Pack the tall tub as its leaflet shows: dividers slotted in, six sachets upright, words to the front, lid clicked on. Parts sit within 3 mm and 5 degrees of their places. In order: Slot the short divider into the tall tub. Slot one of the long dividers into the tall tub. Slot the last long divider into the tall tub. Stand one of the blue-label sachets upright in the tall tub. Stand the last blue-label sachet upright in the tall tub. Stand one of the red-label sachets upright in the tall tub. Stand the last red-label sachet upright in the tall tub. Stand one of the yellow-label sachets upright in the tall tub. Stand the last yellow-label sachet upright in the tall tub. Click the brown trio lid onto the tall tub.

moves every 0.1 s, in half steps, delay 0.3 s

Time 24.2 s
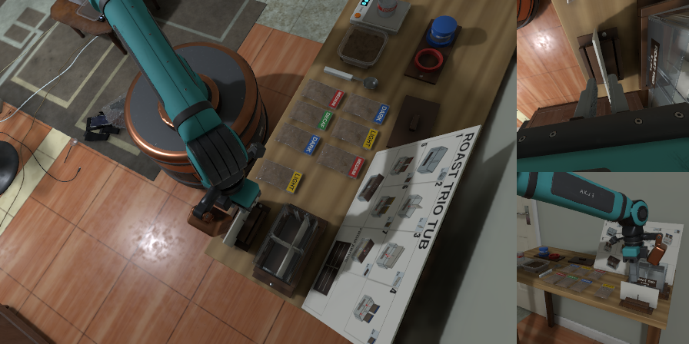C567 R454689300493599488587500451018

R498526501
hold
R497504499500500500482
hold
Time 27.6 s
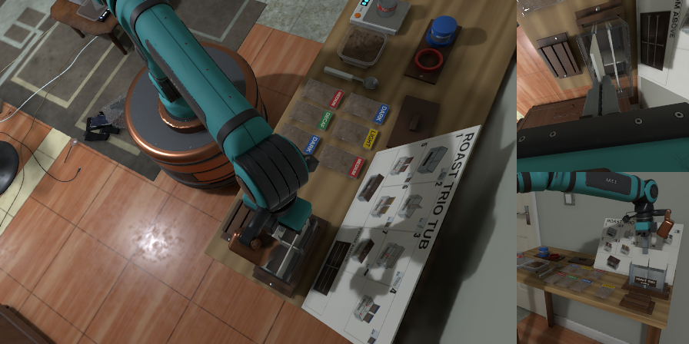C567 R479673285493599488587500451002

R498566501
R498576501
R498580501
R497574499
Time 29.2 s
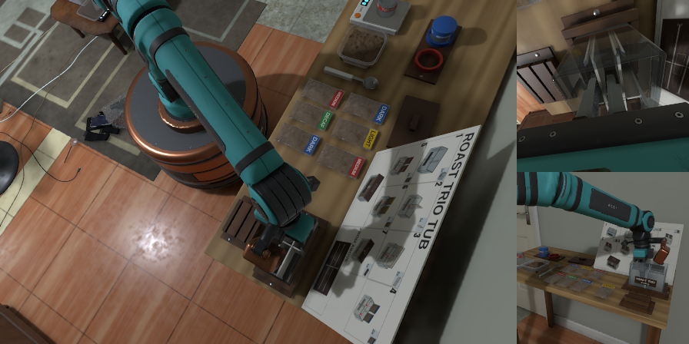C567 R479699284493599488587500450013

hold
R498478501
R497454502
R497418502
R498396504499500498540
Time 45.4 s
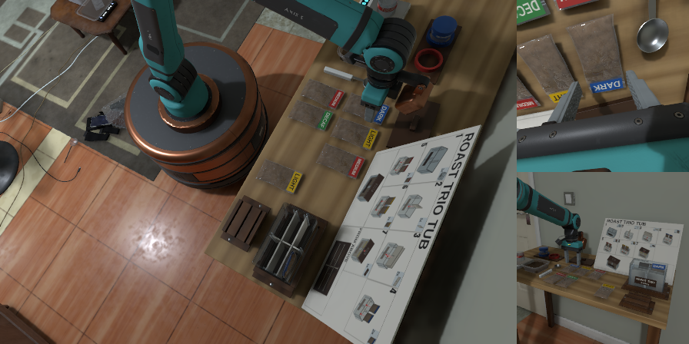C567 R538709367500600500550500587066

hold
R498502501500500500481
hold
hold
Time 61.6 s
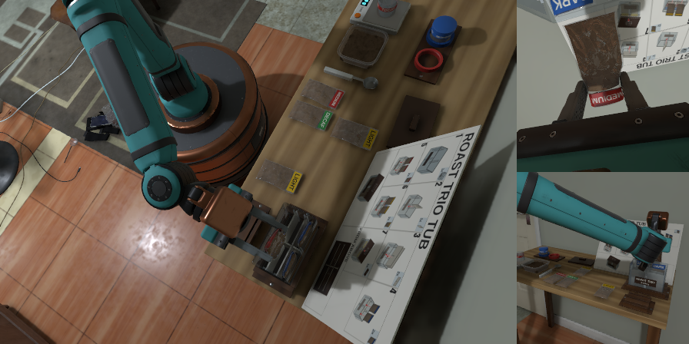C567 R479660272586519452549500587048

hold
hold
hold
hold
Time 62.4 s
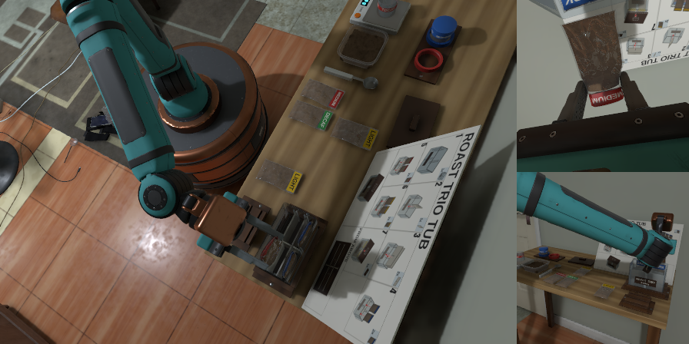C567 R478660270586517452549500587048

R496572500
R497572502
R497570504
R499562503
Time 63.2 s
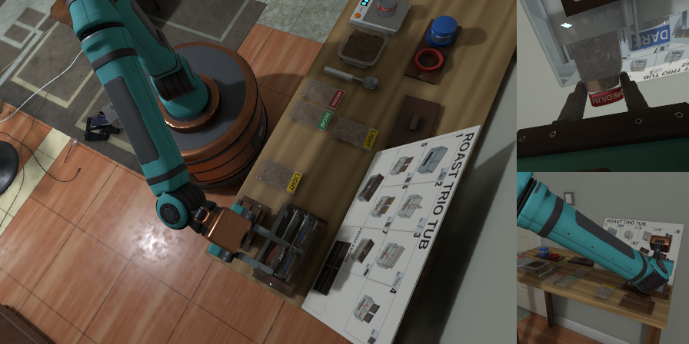C567 R478679270587512452549498587048

hold
hold
hold
hold
R498500501500500500518
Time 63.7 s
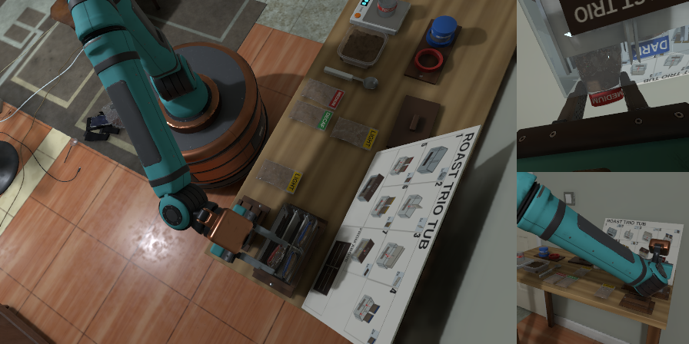C567 R478681270587512452549497587048

hold
hold
hold
hold
hold
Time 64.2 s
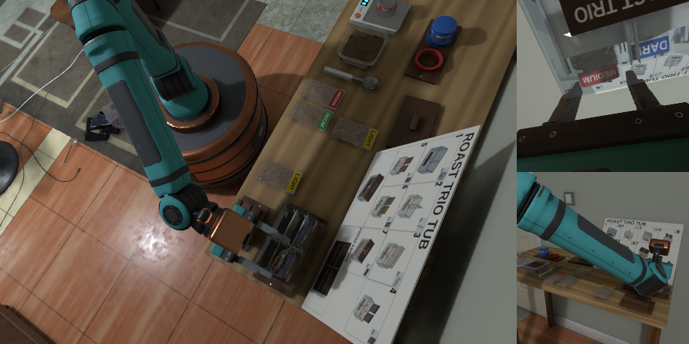C567 R478681270587512452549498587066

hold
hold
hold
hold
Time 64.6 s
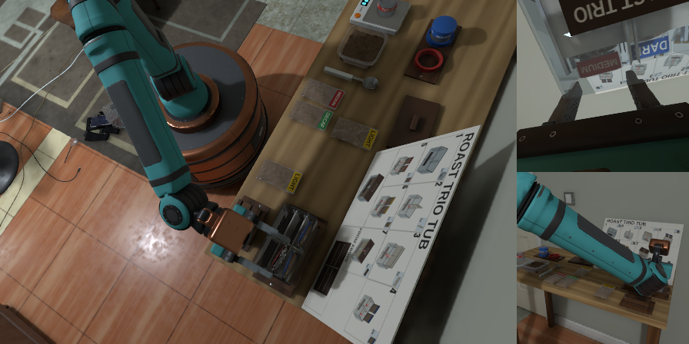C567 R478681270587512452549498587066

R493482508501500502497
R492466523504500507500
R499460551509502516500
R512468578514502524500
R526484607519502533500
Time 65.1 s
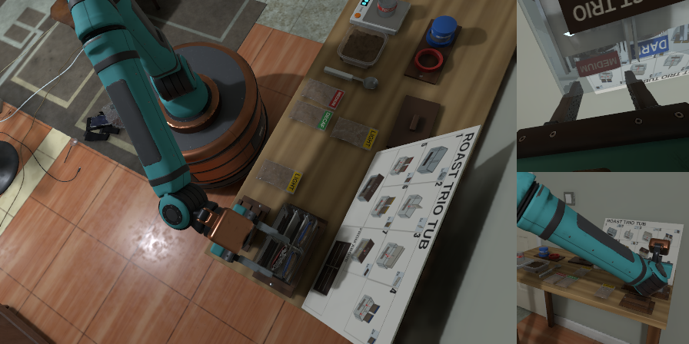C567 R478680270587512452549498587063

R534496625521502541500
R536502631522502543500
R535506630521502541500
R534508622520504539500
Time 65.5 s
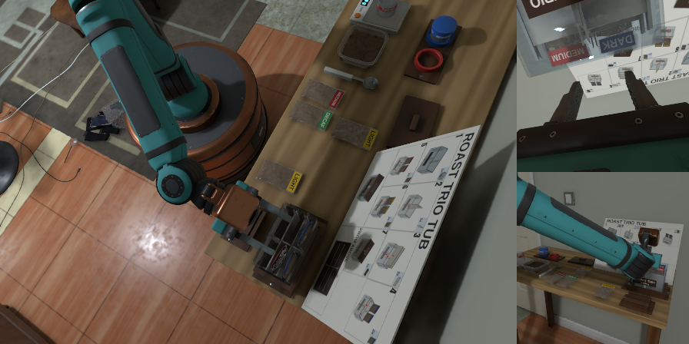C567 R481675283584528453550497587063

R532510618521502536500
R532512613520502534500
R532516616522502536500
R533520620521502539500
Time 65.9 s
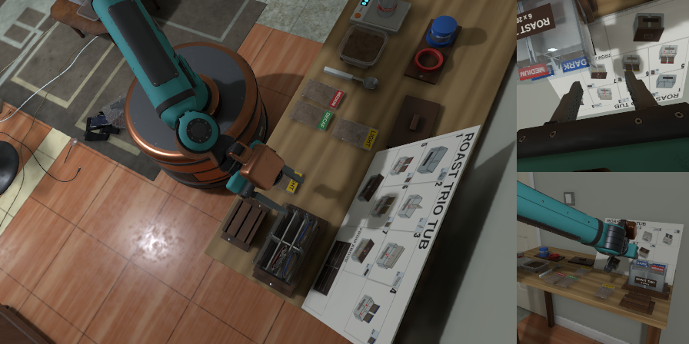C567 R487677303574551457551498586063

R536524628522502540500
R537530634524504544500
R538534639527504544500
R538538641528504546500
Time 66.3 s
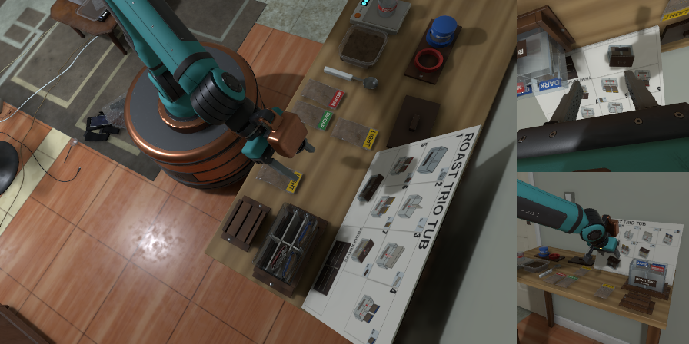C567 R493679322562569463552499585063

R538542644529504546500
R539546643529502546500
R540550643529502545500
R541554643529502545500
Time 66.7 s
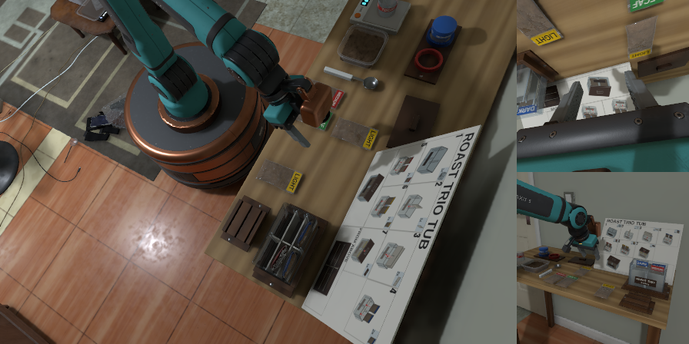C567 R500684343543586473554499584063

R538564635530502545500
R534576624529502543500
R524582594526500536500
R516578564519500525500
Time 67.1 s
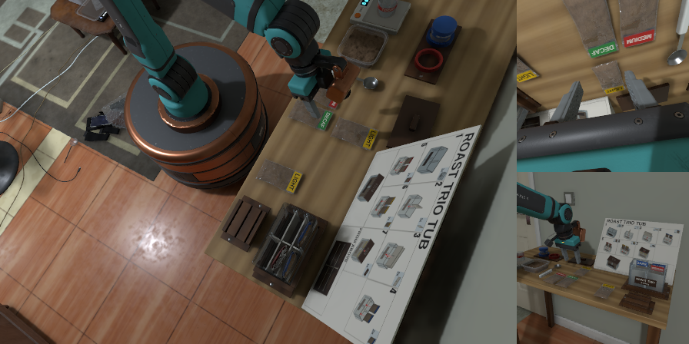C567 R507692365521597486555500583063

R506558534513500515500
R499536517
hold
R498506504
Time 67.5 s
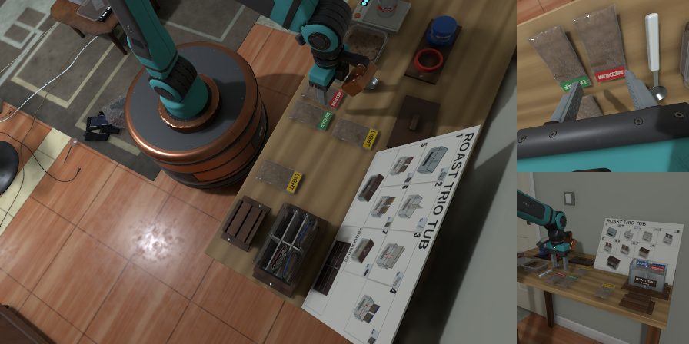C567 R511704380502600498556501583063

hold
hold
R499512503502496499500
R501524504502492499500
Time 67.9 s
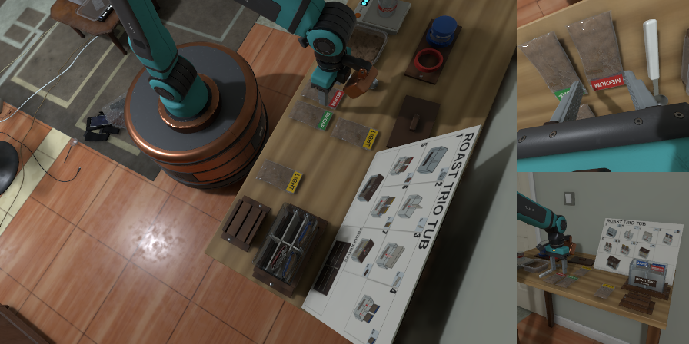C567 R511707381500600500556500583063

R501538504502490499500
R499544503
R498536504
hold
hold
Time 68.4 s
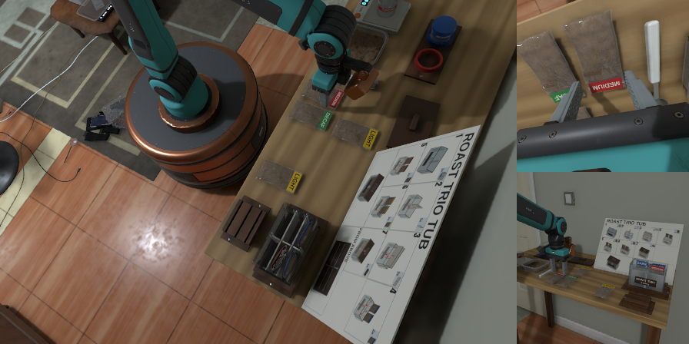C567 R511711381500600500553500585063

R498502501499500498485
hold
hold
R497500499500500500500
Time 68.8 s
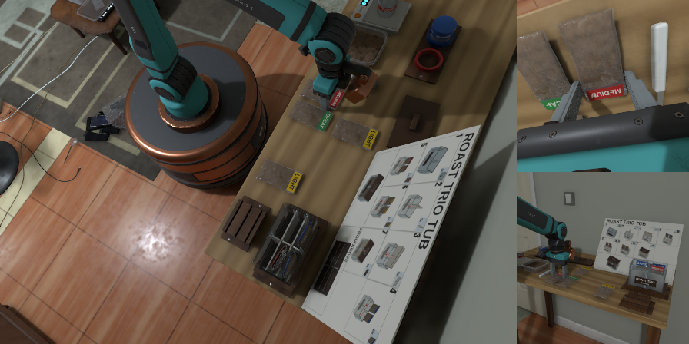C567 R511714382500600501552499586063

hold
hold
hold
R497488502496500493500
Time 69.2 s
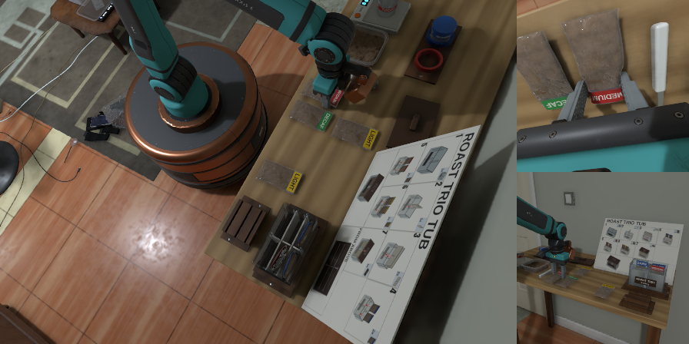C567 R511714381501600500552500586048

R495474503492500486500
R493460504487500478500
R490456506483500473500
R490458506481500469500
R488464507480500467500
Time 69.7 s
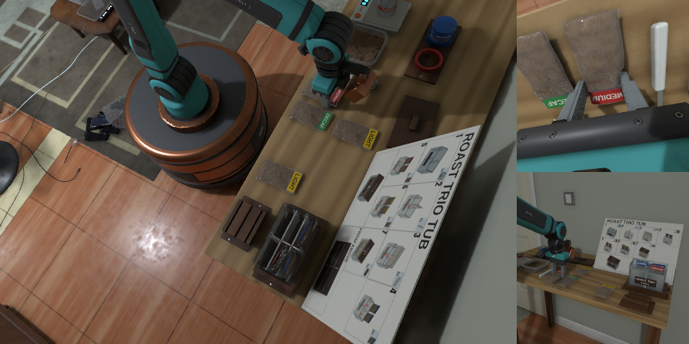C567 R511713381503600499552500586048

R488470507480500467500
R488474507480500467500
R488476507480500467500
R486478508480500467500
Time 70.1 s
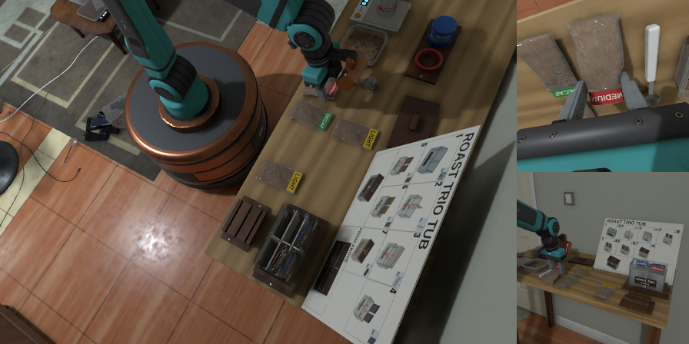C567 R510706382520597488552500586048

R485478509480500467500
R485478509480500467500
R485480509480500467500
R482480509481500469500
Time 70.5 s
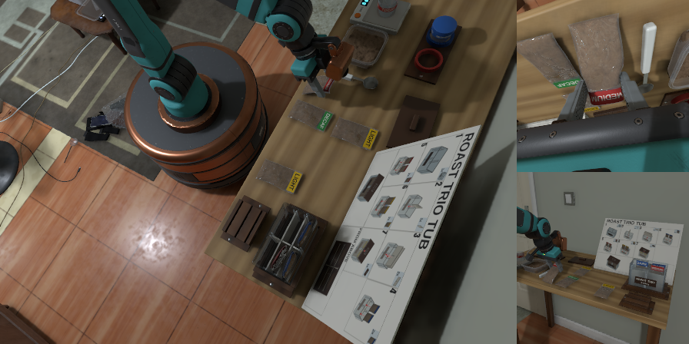C567 R509703383534592479552500586048

R480472510483500473500
R478462506487500478500
R474442488490500480500
R473422463490500480500
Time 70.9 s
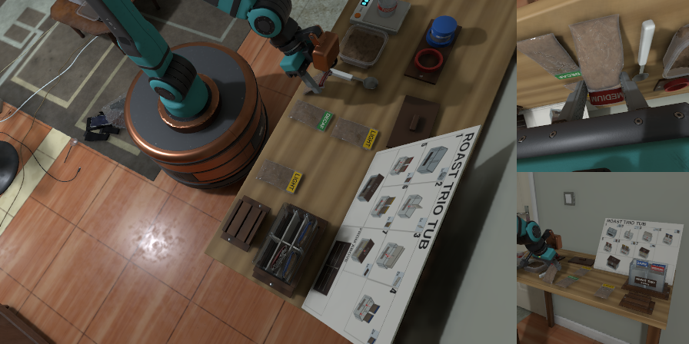C567 R506700384549582470552500585048

R472408430489500481500
R474400408489498481500
R478400390489498481500
R476402379489500481500
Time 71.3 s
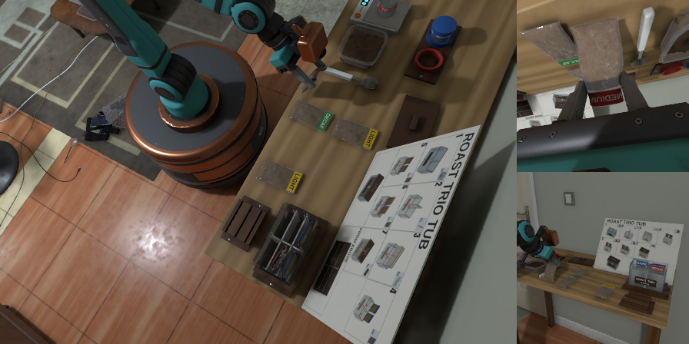C567 R503692383559573465552499586048

R476410370486500480500
R474420365486500480500
R474432357486500480500
R472446354486500480500
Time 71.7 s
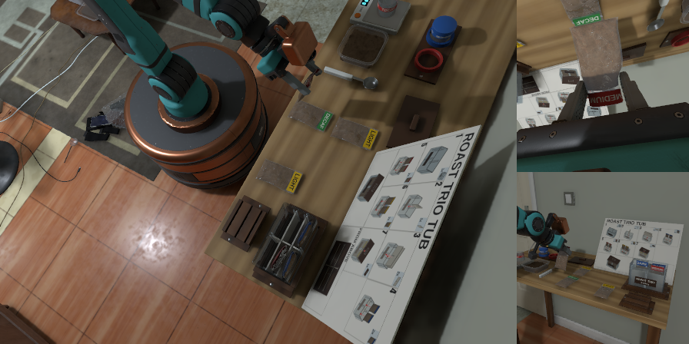C567 R500676368566565462551499586048

R471460348486500480500
R471472346488500479500
R470482344488500479500
R471490346486500480500
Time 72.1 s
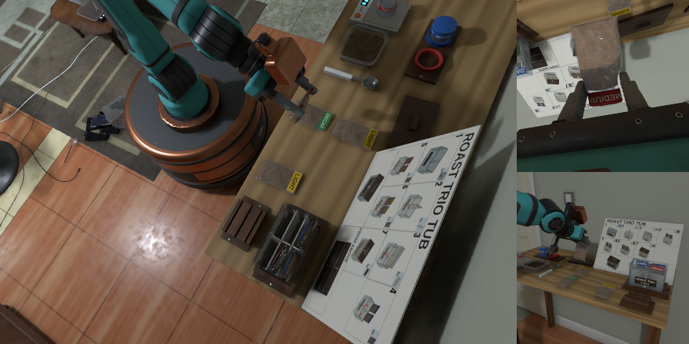C567 R497665346572555459550499587048

R472494346486500480500
R473498347486500480500
R472498348489502481500
R473498354489502481500
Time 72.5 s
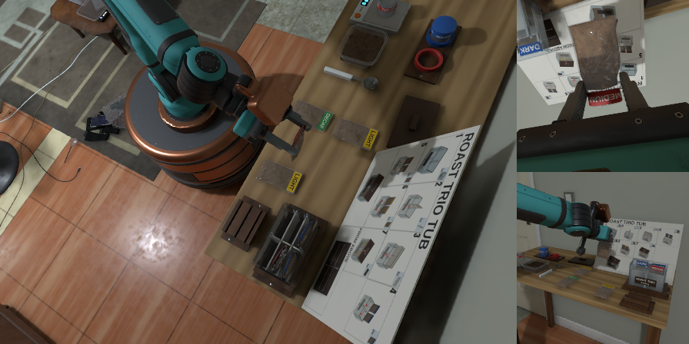C567 R493661322578545456549499587048

R476498376488502484500
R480500403490500487500
R487498441
R492498470497500495500
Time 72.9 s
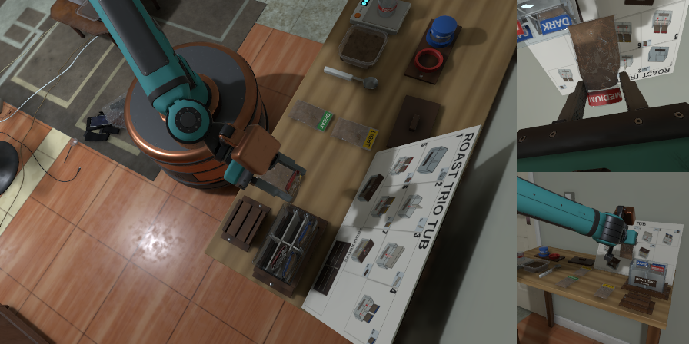C567 R489661298582534454549499587048

hold
hold
hold
hold
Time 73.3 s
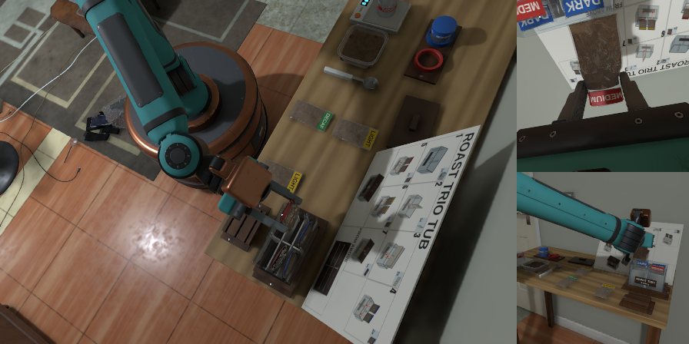C567 R487661286584528453549500587048

R497518499499504503500
R496536498496508505500
R496554498
R495564499
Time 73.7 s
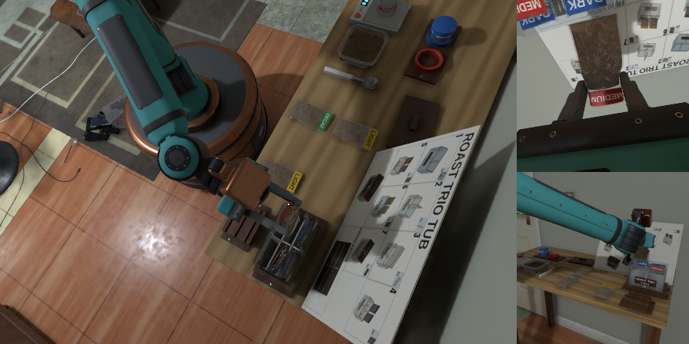C567 R487661286584527453549500587048

R496568500499502503500
R496570500
R498568501
R498560501
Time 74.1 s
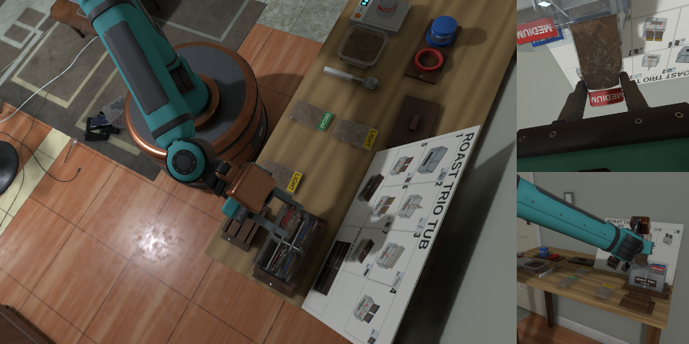C567 R487669285582528449552502585048

R498542501
hold
hold
hold
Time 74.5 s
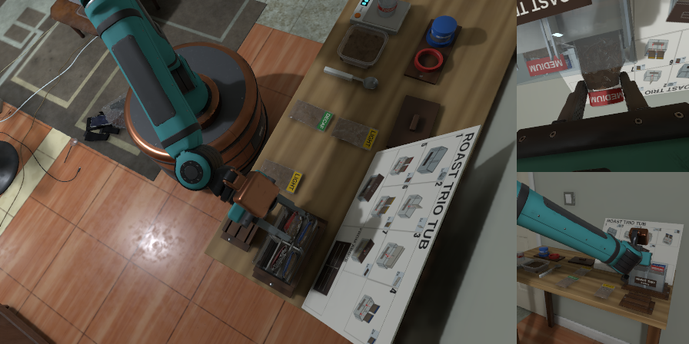C567 R487679285581529449552503585048

hold
hold
R498500501
hold
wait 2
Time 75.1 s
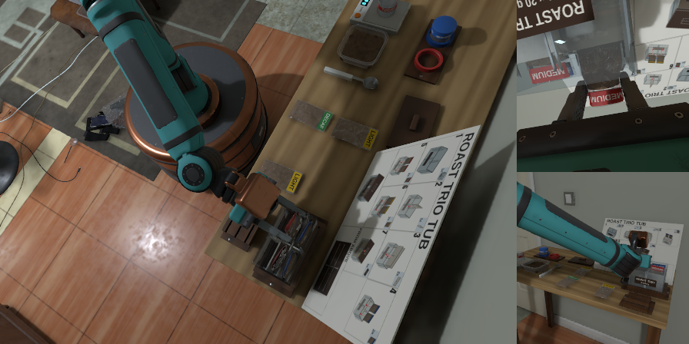C567 R487681285581529449552503585048

R496500500500500500518
hold
hold
hold
R498500501
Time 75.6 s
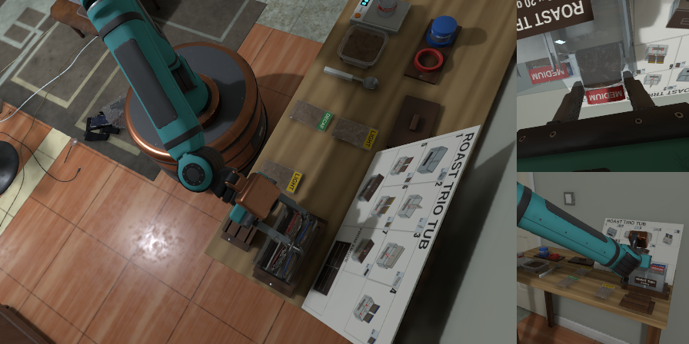C567 R487681285581529449552503585066

hold
hold
hold
R491484505501500502500
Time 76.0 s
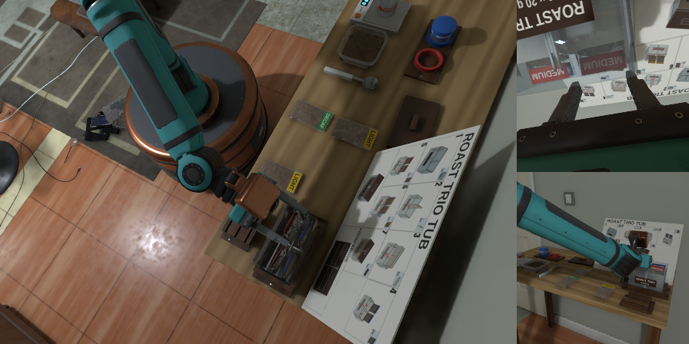C567 R487681285581529449552503585066

R487470510504500507500
R485462521511498514500
R485466533516498523500
R486478546520498530500
R487488557521498534500
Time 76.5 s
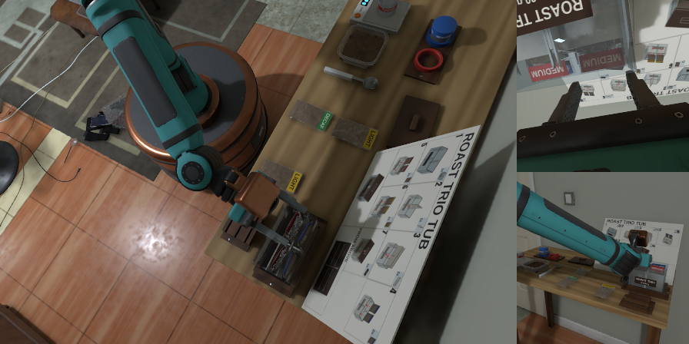C567 R486679286581531450552503585066

R487498564522498538500
R486510571524498541500
R485520574526498545500
R484528573527498547500
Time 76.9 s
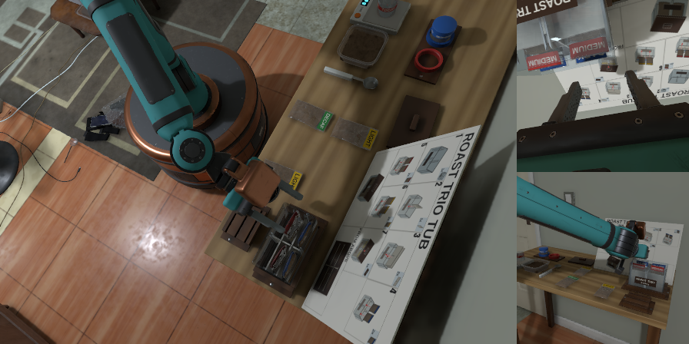C567 R485675292576546455550501586066

R484534569526498547500
R483540569526498547500
R483544564526498547500
R484548563526498547500
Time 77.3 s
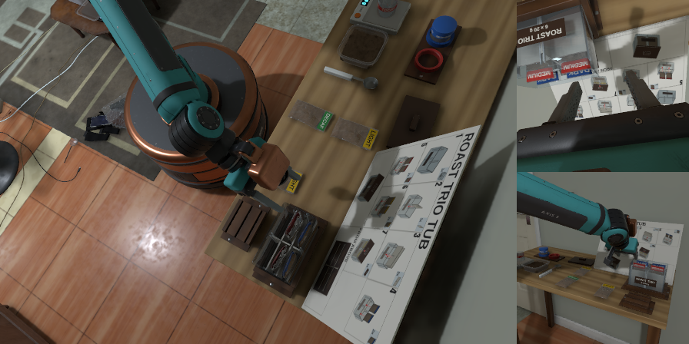C567 R484677304564568464549501587066

R486554558527498547500
R489560551527498547500
R491568543527496547500
R491574534525496548500
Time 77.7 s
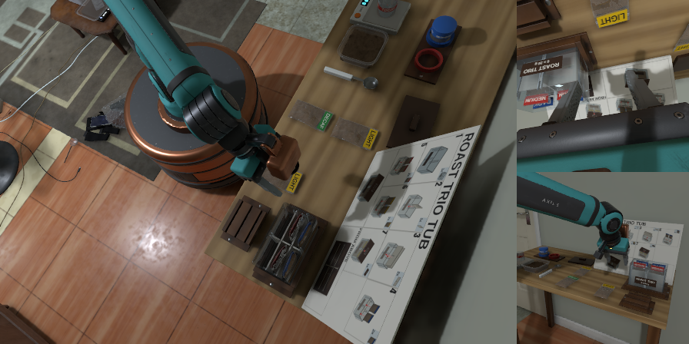C567 R482684314545586475547501588066

R492572524523496544500
R495566516521498541500
R497560511518498531500
R496556506514500522500
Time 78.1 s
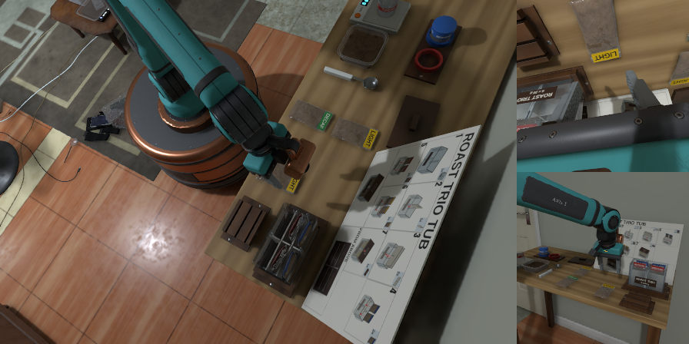C567 R481694321522597488546500589066

R496542504
hold
hold
hold
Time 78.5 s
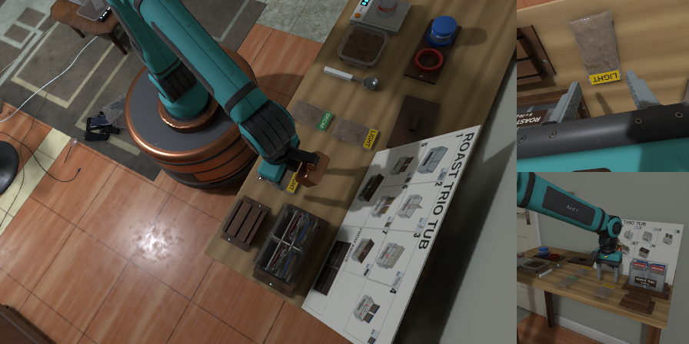C567 R480704323503600499545500589066

R498502501
hold
hold
hold
R497516499498502501500
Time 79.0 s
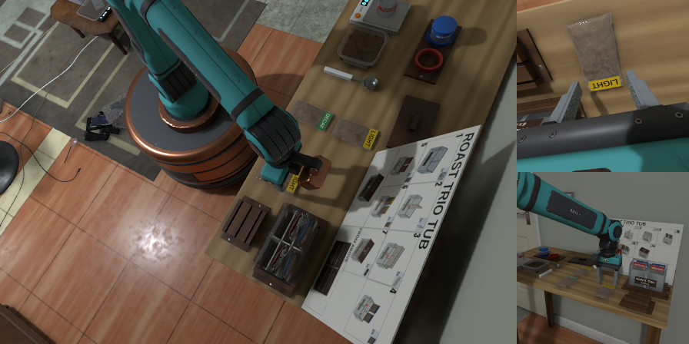C567 R480707324501600500545500589066

R499530498
R499542498498504501500
R497544499500502500500
R496532502
hold
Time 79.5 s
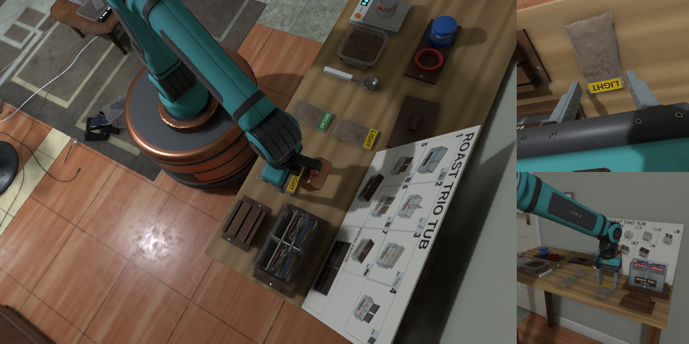C567 R480710323500600500546500589066

hold
R498502501500500500482
hold
hold
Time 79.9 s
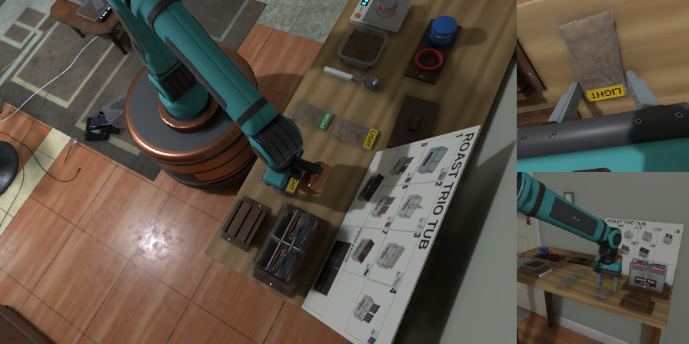C567 R480714323500600500547500589066

R497500499500500500497
hold
hold
hold
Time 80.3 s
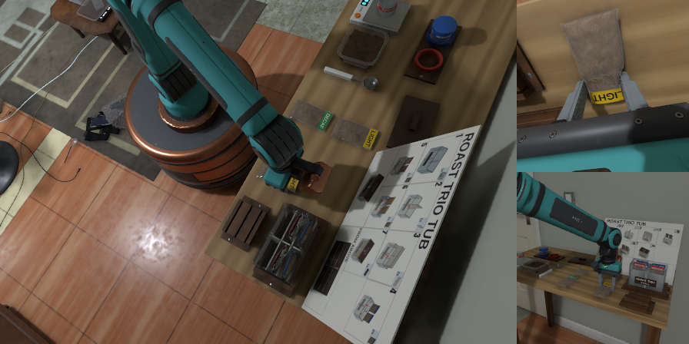C567 R480714323500600500547500589046

hold
R496486502496500493500
R495472503493500486503
R491460505488500477500
R489456506485500472500
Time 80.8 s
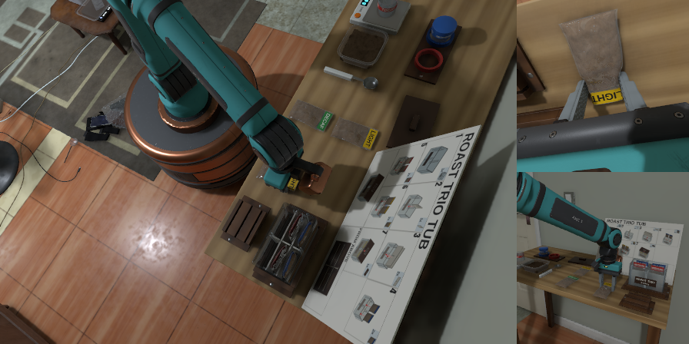C567 R480714323500600500547500589046

R488460507483500468497
R487464505482500466500
R487470505482500466500
R487472505481500465500
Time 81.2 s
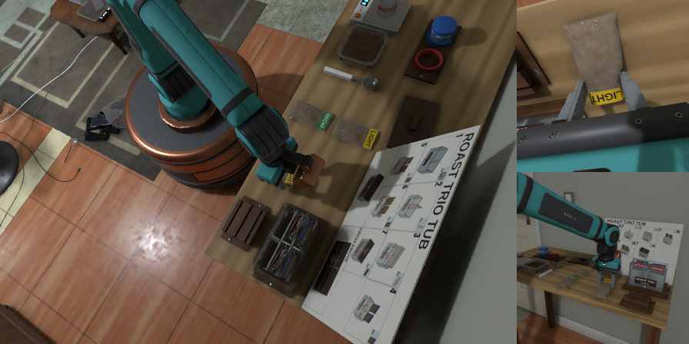C567 R480709324512599494547500589048

R488476507482500466500
R485478506482500466500
R486480507482500466500
R484480508482500466500
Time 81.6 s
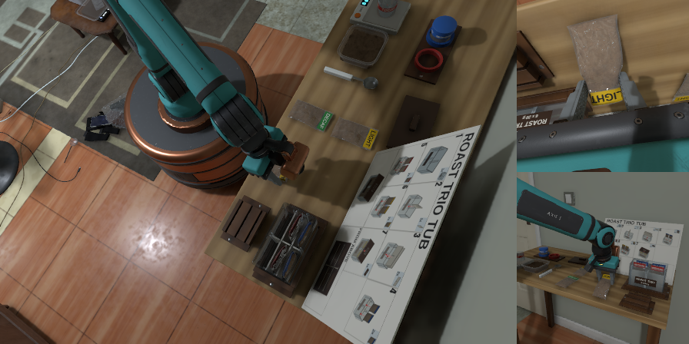C567 R478704325530594484546500589046

R482482509482500466500
R480478508482500466500
R477468508484502470500
R474450502486502473500
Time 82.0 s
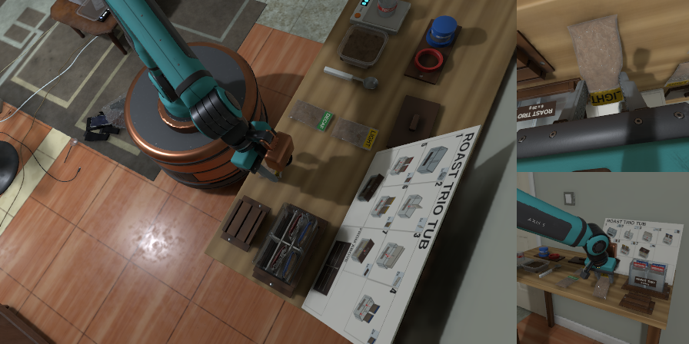C567 R476701326546586476546500589046

R476422485486502473500
R482394462485502472500
R489378433484502470500
R494376412481502469500
